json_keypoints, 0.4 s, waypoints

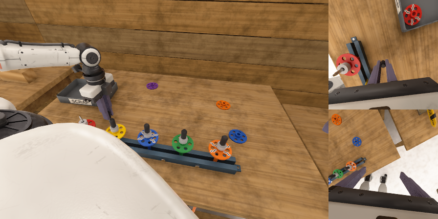R 503 -70 293, 0 0 -100, 0 -100 0, 128. L 250 569 68, 0 0 -100, 86 51 0, 17. Base. Head 49 42. Camera 125 63 515, 49 56 -67, 75 -66 0
{"right": {"points": [503.3, -69.8, 412.7, 503.4, 4.2, 292.8, 503.4, -143.8, 292.7]}, "left": {"points": [250.1, 568.6, 188.0, 266.2, 578.4, 68.1, 234.5, 559.6, 68.0]}, "base": [0.0, 0.0, 0.000], "head": [0.854, 0.733]}

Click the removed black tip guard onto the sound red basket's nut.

{"left": {"points": [215.3, 557.6, 269.5, 223.8, 562.8, 149.5, 206.6, 552.6, 149.5]}}
